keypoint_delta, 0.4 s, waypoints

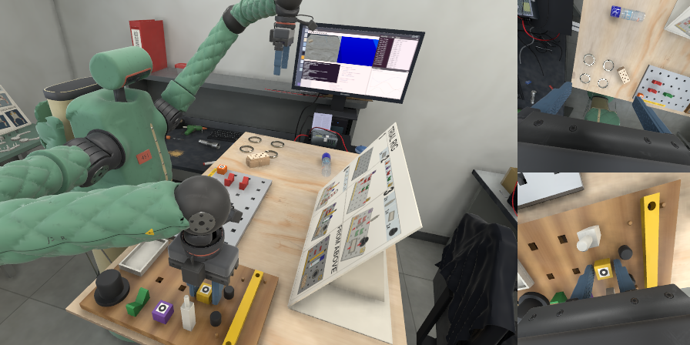R -70 471 330, -1 100 0, 95 0 -32, 36. L 87 180 985, 0 100 0, -27 0 -96, 110. Base. Camera 1581, 3 52 85, 100 -6 0

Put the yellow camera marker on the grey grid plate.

R500500500524500492475500509 L500500500 B500500500
